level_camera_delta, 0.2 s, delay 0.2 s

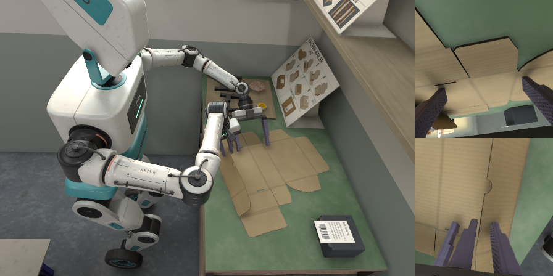R 133 840 669, 24 97 8, -92 26 -29, 23. L 257 876 737, 22 62 -75, 97 -3 26, 128. Base. Camera 897, 4 75 66, 100 -6 0

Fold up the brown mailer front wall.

R470501490492500523492 L499511502503501498501 B500500500
